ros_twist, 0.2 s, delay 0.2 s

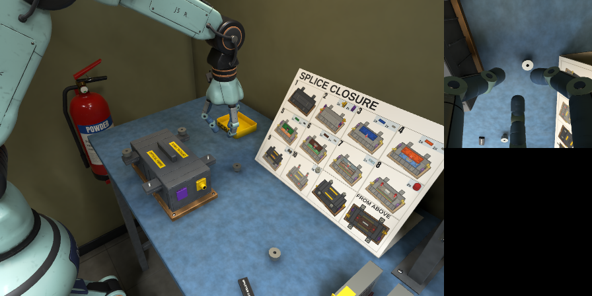R 515 -53 144, 0 0 -100, 78 -63 0, 34, tips 0 -26 147, 21 13 146, -22 12 147. Base. Camera 121 -600 581, 46 66 -60, 81 -59 -2

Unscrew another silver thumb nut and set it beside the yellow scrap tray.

twist: {linear: {x: -0.083, y: 0.130, z: 0.000}, angular: {x: -0.01, y: 0.01, z: -2.17}}
gripper: {position: 0.035}
thumb: {thumb_x: 0.000, thumb_y: 0.000, thumb_z: 0.000}
index: {index_x: 0.000, index_y: 0.000, index_z: 0.000}
middle: {middle_x: 0.000, middle_y: 0.000, middle_z: 0.000}
cmd_vel: {linear: {x: 0.000, y: 0.000}, angular: {z: 0.00}}
